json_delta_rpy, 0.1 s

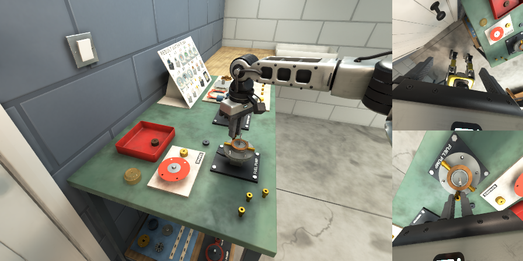R 502 -354 103, 0 0 -100, -18 98 0, 15. L 380 136 457, 0 0 -100, 0 -100 0, 110. Base. Head -25 36. Camera 119 -37 460, 73 -34 -59, -42 -91 0

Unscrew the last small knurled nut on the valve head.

{"right": {"rotation": {"roll": 0.0, "pitch": 0.0, "yaw": -12.4}, "grip": 0.23}}
